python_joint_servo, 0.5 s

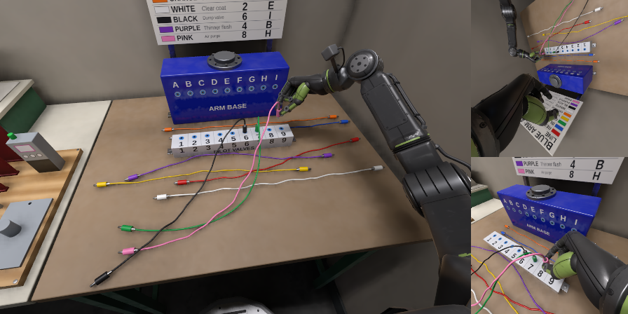R joints 55 39 -29 75 83 -75 15, 595 -216 128, -17 59 -79, 97 25 -2, 2, tips 15 35 124, 16 58 125, 7 45 63, -10 43 56, -22 42 51. L joints 124 13 -73 26 102 -97 -120, 630 162 483, 80 1 -60, 39 75 54, 14, tips 15 -26 125, 15 -67 125, 6 -44 75, -10 -40 66, -21 -39 59. Torso joints 388. Base. Head -8 49. Camera 101 -12 504, 65 -9 -75, -14 -99 0
right.servo_j([0.968, 0.685, -0.511, 1.308, 1.455, -1.305, 0.257])
right.gripper.move(0.002)
right.move_thumb(0.015, 0.035, 0.124)
right.move_index(0.016, 0.058, 0.125)
right.move_middle(0.007, 0.045, 0.063)
right.move_ring(-0.010, 0.043, 0.056)
right.move_little(-0.022, 0.042, 0.051)
left.servo_j([2.168, 0.228, -1.281, 0.457, 1.785, -1.696, -2.098])
left.gripper.move(0.014)
left.move_thumb(0.015, -0.026, 0.125)
left.move_index(0.015, -0.067, 0.125)
left.move_middle(0.006, -0.044, 0.075)
left.move_ring(-0.010, -0.040, 0.066)
left.move_little(-0.021, -0.039, 0.059)
torso.move(0.388)
base.move(0.000, 0.000, 0.000)
head.move(-0.140, 0.847)

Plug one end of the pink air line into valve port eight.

right.servo_j([0.914, 0.619, -0.491, 1.213, 1.498, -1.245, 0.172])
right.gripper.move(0.000)
right.move_thumb(0.017, 0.047, 0.120)
right.move_index(0.018, 0.045, 0.120)
right.move_middle(0.006, 0.045, 0.063)
right.move_ring(-0.010, 0.043, 0.055)
left.servo_j([2.168, 0.230, -1.280, 0.461, 1.786, -1.696, -2.096])
left.move_thumb(0.015, -0.026, 0.124)
left.move_ring(-0.010, -0.040, 0.067)
left.move_little(-0.021, -0.039, 0.060)
